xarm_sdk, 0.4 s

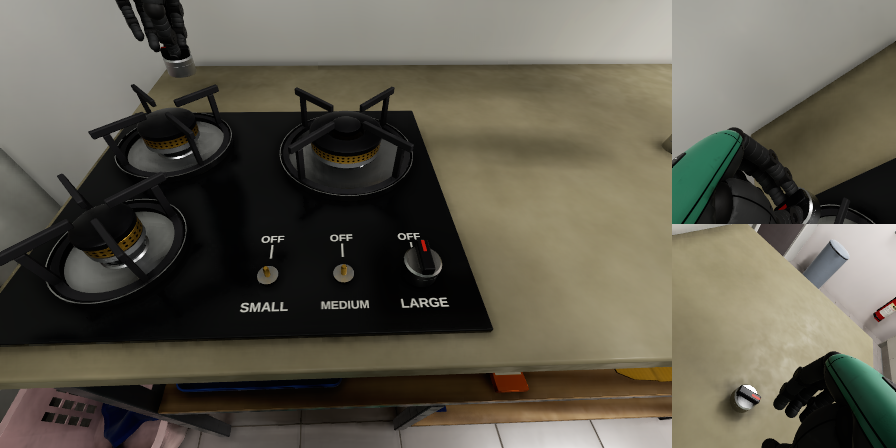R 600 -512 117, 0 2 -100, 7 -100 -1, 28, tips 15 25 125, 21 68 125, 4 68 125, -12 69 122, -28 71 109. L 691 206 131, 0 0 -100, -99 -14 0, 7, tips 16 -33 124, 21 -56 125, 5 -54 125, -12 -51 121, -27 -53 109. Base. Camera 239 -3 287, 64 -2 -77, -2 -100 1
right.set_servo_cartesian([599.9, -511.7, 117.3, -179.1, -0.1, 4.2])
right.set_gripper_position(247)
right.move_thumb(15.2, 25.3, 124.8)
right.move_index(20.7, 68.0, 125.4)
right.move_middle(4.5, 68.4, 125.3)
right.move_ring(-12.4, 68.9, 121.7)
right.move_little(-28.0, 70.7, 109.5)
left.set_servo_cartesian([691.0, 205.8, 131.2, 179.9, 0.0, -82.1])
left.set_gripper_position(59)
left.move_thumb(15.6, -33.4, 124.2)
left.move_index(20.9, -55.8, 124.6)
left.move_middle(4.5, -54.2, 125.1)
left.move_ring(-12.3, -50.7, 121.5)
left.move_little(-27.2, -52.9, 109.3)
base.move(0.0, 0.0, 0.0)

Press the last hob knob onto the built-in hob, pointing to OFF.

right.set_servo_cartesian([625.0, -559.6, 117.0, -179.5, -0.4, 4.9])
right.move_thumb(15.4, 25.3, 124.8)
right.move_middle(4.5, 68.9, 125.2)
right.move_little(-28.0, 70.9, 109.5)
left.set_servo_cartesian([691.1, 206.0, 130.9, 179.8, 0.0, -82.1])
left.set_gripper_position(0)
left.move_thumb(15.9, -51.4, 118.2)
left.move_index(20.0, -46.6, 120.6)
left.move_middle(4.9, -43.9, 119.5)
left.move_ring(-12.3, -51.0, 121.4)
left.move_little(-27.1, -52.9, 109.3)
